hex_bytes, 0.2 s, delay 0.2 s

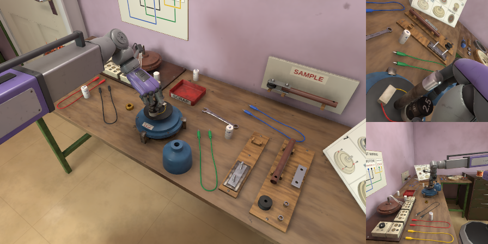R -112 558 660, 0 100 0, 83 0 -56, 36, tips 15 22 122, 23 73 123, 6 73 123, -9 32 78, -18 32 70. Camera 696, -1 70 71, 100 1 0

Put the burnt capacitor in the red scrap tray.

800800800800800800EC48007DB7FF80180D7FD8008077FC800800800800800800
